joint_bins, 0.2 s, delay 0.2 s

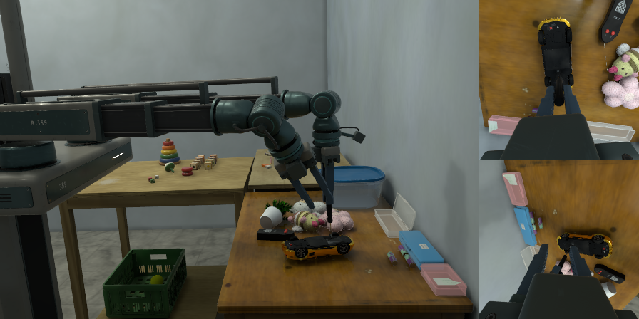R joints 14 103 114 27 -69 75, 757 -239 943, 44 33 -83, -90 14 -42, 34. L joints -20 192 195 0 -89 -147, 791 -106 903, 1 0 -100, -22 98 -1, 14. Torso joints 653. Camera 673 -1139 1227, -9 97 -20, 99 8 -6

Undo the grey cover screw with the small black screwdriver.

128 128 128 128 128 128 107 128 128 128 128 128 128 0 132
